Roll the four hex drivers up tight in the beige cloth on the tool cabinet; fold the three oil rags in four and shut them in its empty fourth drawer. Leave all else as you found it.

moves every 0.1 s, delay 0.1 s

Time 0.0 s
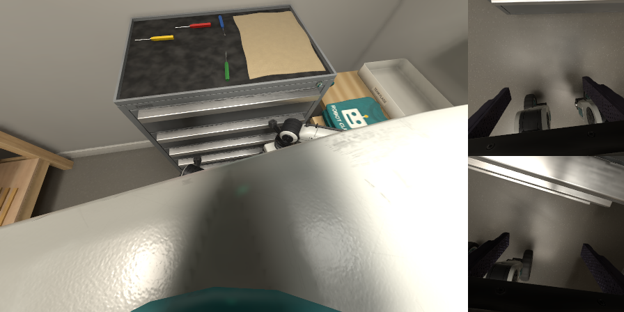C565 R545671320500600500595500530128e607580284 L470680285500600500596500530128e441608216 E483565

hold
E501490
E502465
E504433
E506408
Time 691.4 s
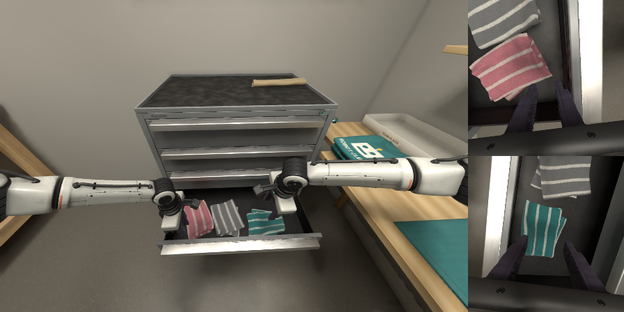C540 R532638333493598521489479597069e602549292 L450660322503600506508506401024e397552282 E497540

R487510500497499499503 L501501490499502500493
R488510500496499499500 L501501491
R489510500497499499500 L500501491500501500493
R489511500497499499500 L500500492
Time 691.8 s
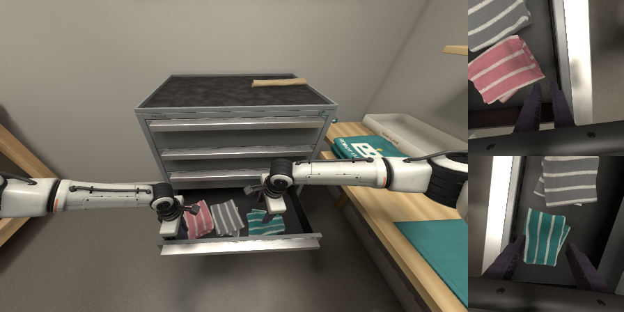C540 R527642333495599516488483598072e597551294 L451661318503600505506505400010e396551282 E497540

R488512499497499499504 L501500492500500499497
R488511500498499499500e485504506 L501500491
R489511500498499499500e486504505 L501500489500500500497
R490511501498499500500e487505504 L501500484
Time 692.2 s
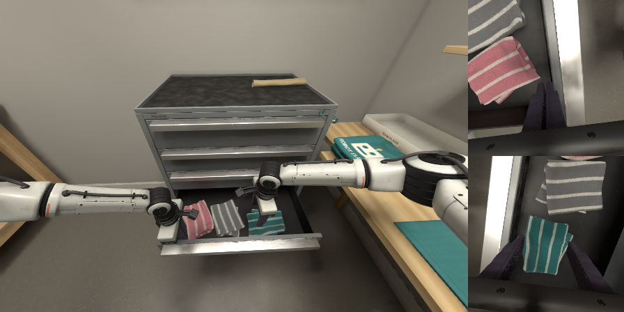C540 R522648333496599512486488598076e589554298 L451661314503600506506506400000e394551280 E497540

R490513500497499499504 L501500480
R489513500497499499500 L501500479
R490512500498499499500 L501500480
R490512500498499499500 L501500480
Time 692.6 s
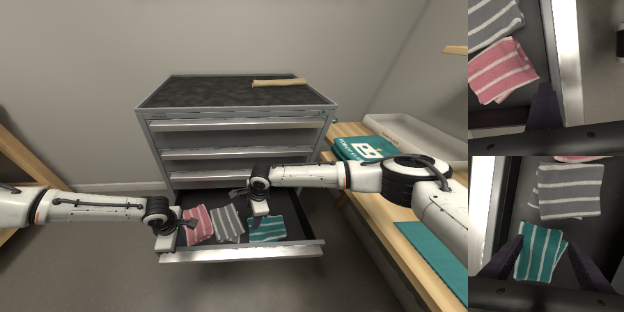C540 R517654333498600507484492598080e582557299 L451661307503600507506506400000e392552278 E497540

R490513500498499499504 L501500481
R490513500497499500500 L501500485
R491514500497499500500 L501500488
R491514501498499499500 L500500490
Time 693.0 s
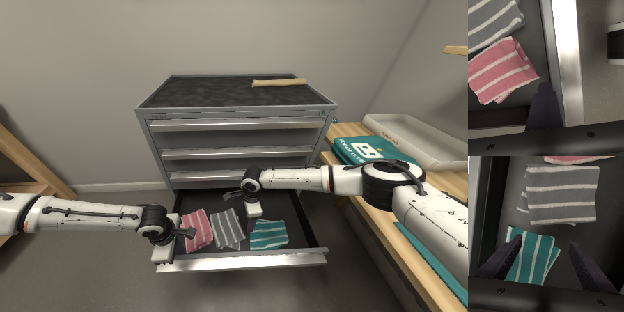C540 R513659333498600503483497598084e577561300 L452661301503600506506506400000e390552277 E497540

R491513501498499499500 L501500490
R494509501 L500500493
R497506500499499500503
R498503500 L500500497
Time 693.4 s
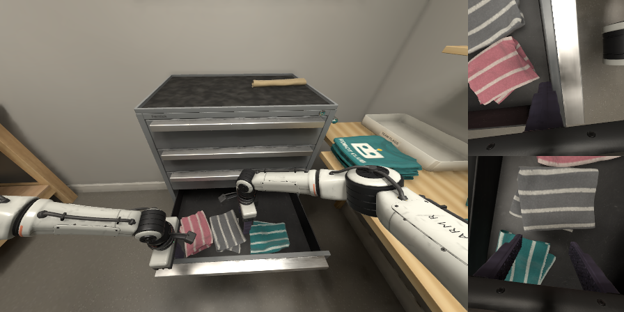C540 R510664333500600500481500598084e570565299 L452661299503600506506506400000e389552276 E497540

hold
hold
hold
hold
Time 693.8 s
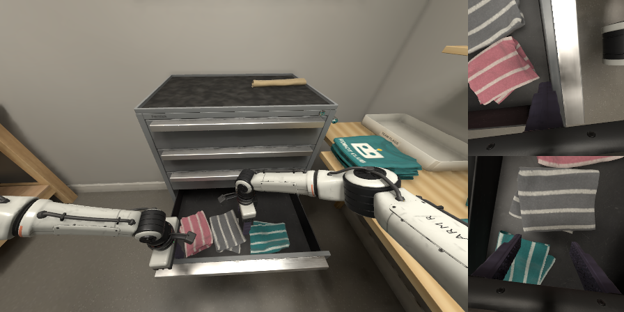C540 R510665333499600500481500598087e569565299 L452661299503600506506506400000e389552276 E497540

hold
R500503501500501499500 L500500499
R500508502 L500499500
R499515502500501499500 L500497501
R499520504499502499500 L500494503
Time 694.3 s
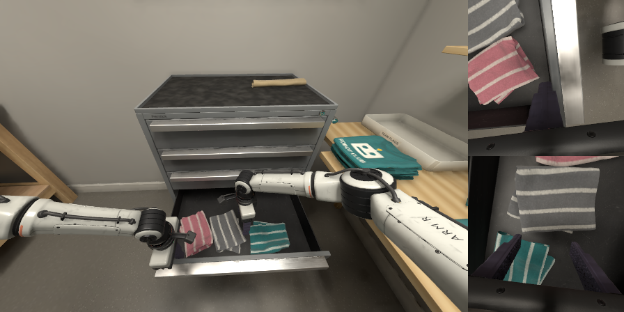C540 R510667334501600500482500598087e568566299 L452661299503600506506505400000e390552276 E497540

R499521504499502499500 L500493504501500500500
R500519503500502499500 L500493503502500500500e499492501
R500517502500501499500 L500491501503500500500e499493500
R500515501 L500489499503500500500
